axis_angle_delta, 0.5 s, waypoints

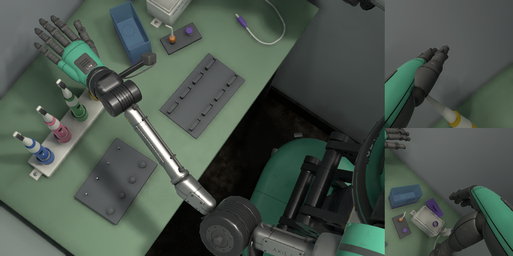R 571 -224 355, 0 0 -100, 100 0 0, 96, tips 15 -12 123, 21 106 124, 4 106 125, -13 107 122, -28 104 102. L 760 27 183, 43 -15 -89, -83 32 -46, 29, tips 55 -104 74, 27 -143 97, 4 -153 102, -17 -145 97, -40 -123 85. Base. Camera 344 348 1309, 9 -24 -97, -91 -42 2

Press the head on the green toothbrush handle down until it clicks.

right position: 0.3 0.0 -0.1; rotation: -0.12 0.94 -0.33 0.1
left position: 0.8 2.8 3.6; rotation: -0.09 -0.11 0.99 7.1; gripper: 3.0; thumb: 0.0 0.0 0.0; index: 0.0 0.0 0.0; middle: 0.0 0.0 0.0; ring: 0.0 0.1 0.1; little: 0.0 0.1 0.0
base: 0.0 0.0 0.0
